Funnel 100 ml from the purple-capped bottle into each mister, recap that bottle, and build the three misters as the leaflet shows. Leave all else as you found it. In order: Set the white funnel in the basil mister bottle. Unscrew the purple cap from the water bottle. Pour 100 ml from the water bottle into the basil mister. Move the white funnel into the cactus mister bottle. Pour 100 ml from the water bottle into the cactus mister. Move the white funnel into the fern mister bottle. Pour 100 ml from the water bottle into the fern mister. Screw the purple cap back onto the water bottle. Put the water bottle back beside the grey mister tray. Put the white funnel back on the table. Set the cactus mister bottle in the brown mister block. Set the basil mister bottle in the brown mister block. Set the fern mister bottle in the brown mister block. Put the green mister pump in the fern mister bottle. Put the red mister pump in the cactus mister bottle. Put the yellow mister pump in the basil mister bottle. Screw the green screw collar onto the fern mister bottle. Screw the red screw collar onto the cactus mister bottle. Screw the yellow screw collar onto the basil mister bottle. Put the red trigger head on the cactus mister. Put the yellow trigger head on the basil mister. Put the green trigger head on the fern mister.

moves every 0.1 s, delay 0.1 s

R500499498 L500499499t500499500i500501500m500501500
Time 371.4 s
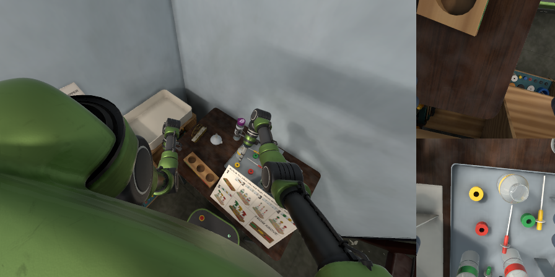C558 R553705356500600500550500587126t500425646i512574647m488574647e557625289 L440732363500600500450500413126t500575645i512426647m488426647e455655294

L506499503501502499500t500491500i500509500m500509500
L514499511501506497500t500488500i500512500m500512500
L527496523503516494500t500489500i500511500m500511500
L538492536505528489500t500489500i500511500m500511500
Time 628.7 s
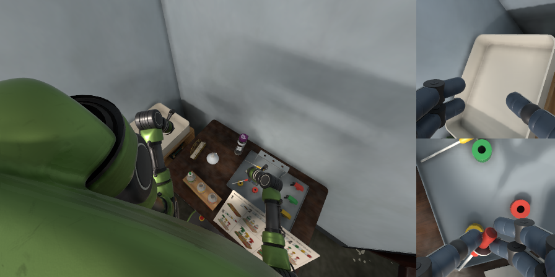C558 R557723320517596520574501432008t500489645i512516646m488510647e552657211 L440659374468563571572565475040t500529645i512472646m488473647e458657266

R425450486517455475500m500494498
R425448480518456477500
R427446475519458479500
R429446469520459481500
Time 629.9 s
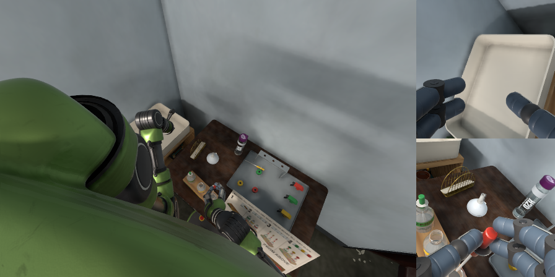C558 R505686295499553585588460526007t500489645i512516646m488510647e578649190 L440659374468563571572565475040t500529645i512472646m488473647e458657266

R498505495502496500500
hold
hold
R500500499
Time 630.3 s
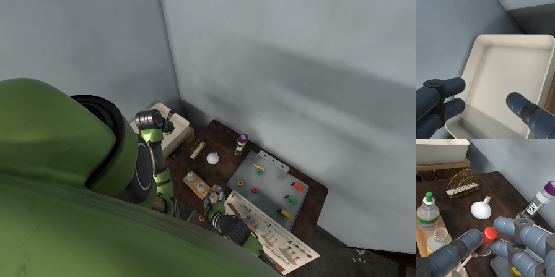C558 R504688293495551586586459529008t500488645i512516646m488510647e581648188 L440659374468563571572565475040t500529645i512472646m488473647e458657266

hold
R500500499
R500504499500500499500
R499509499
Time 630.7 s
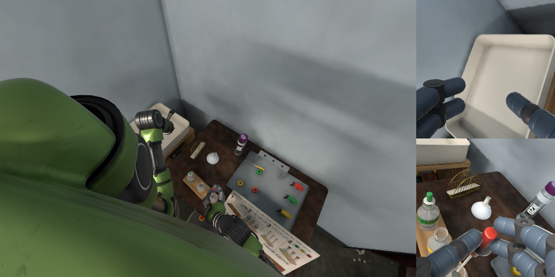C558 R504688293495551586586459529008t500488645i512517646m488510647e581648188 L440659374468563571572565475040t500529645i512472646m488473647e458657266

R499517499
R499526498499500499500
R499534498
R499540499
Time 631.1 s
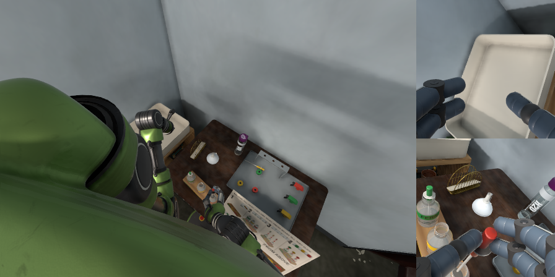C558 R504695293496552585586458530008t500488645i512517646m488510647e581649189 L440659374468563571572565475040t500529645i512472646m488473647e458657266

R500543499
R500544499
R500540499
R500534499
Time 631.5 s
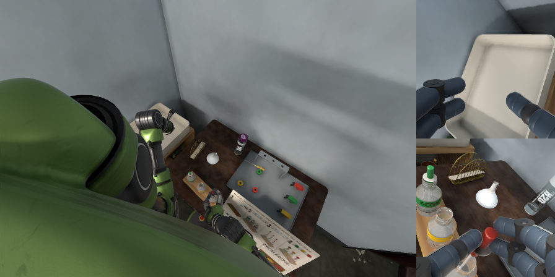C558 R504707293496552585586458530008t500488645i512517646m488510647e579649190 L440659374468563571572565475040t500529645i512472646m488473647e458657266

R500529499
R500525499
R500522499
R500520499
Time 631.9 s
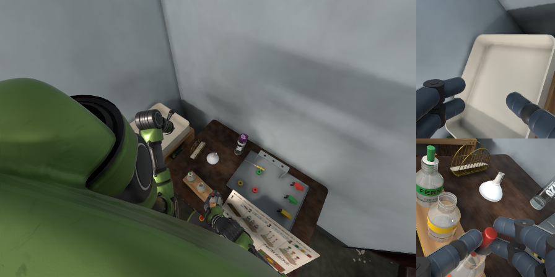C558 R504717293496552585586458530008t500488645i512517646m488510647e577651193 L440659374468563571572565475040t500529645i512472646m488473647e458657266

R500517499
R500513499t500502500m500496499
Rt500501500m500499500
Rt500499500i500501500m500501500
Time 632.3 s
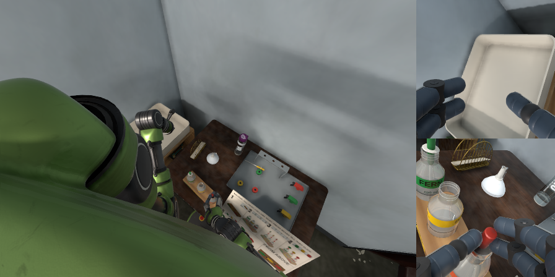C558 R504722293496552585586458530009t500488645i512517646m488510647e576651194 L440659374468563571572565475040t500529645i512472646m488473647e458657266

Rt500498500i500503500m500502500
Rt500496499i500504500m500503499
Rt500495500i500505500m500504500
Rt500495500i500502500m500507500
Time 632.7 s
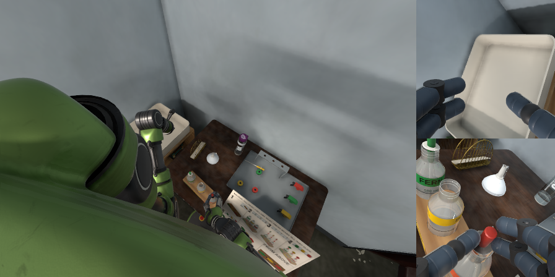C558 R504722293496552585586458530015t500484645i512520646m488513647e576651194 L440659374468563571572565475040t500529645i512472646m488473647e458657266

Ri500499501m500506500
hold
Rt500498501
Rt500499500
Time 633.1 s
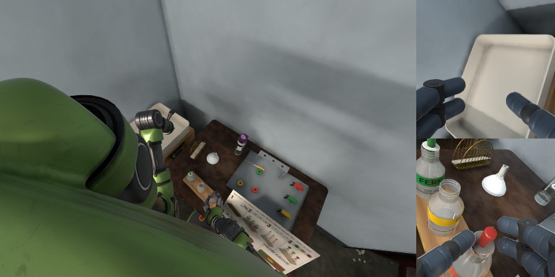C558 R504722293496552585586458530021t500481645i512520647m488519647e576651194 L440659374468563571572565475040t500529645i512472646m488473647e458657266

hold
hold
R500496494
R500492489t500495500i500504500m500504500
